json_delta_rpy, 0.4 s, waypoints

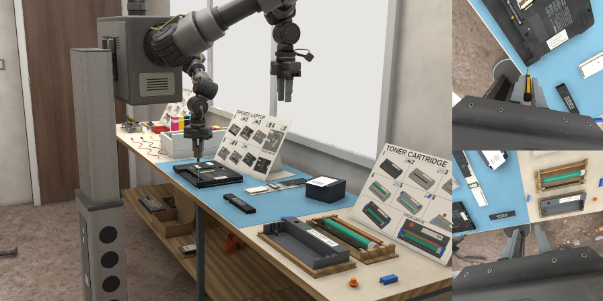R 449 -291 1242, 0 0 -100, -1 -100 0, 30. L 350 173 953, 0 1 -100, 66 -75 0, 14. Base. Camera -498 -1609 1457, 47 85 -24, 88 -48 0

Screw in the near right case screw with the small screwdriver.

{"right": {"position": {"x": 0.6, "y": 0.3, "z": -0.2}}, "left": {"position": {"x": -1.1, "y": 1.7, "z": -3.1}, "rotation": {"roll": -0.4, "pitch": 0.0, "yaw": -18.9}, "grip": 0.00}}
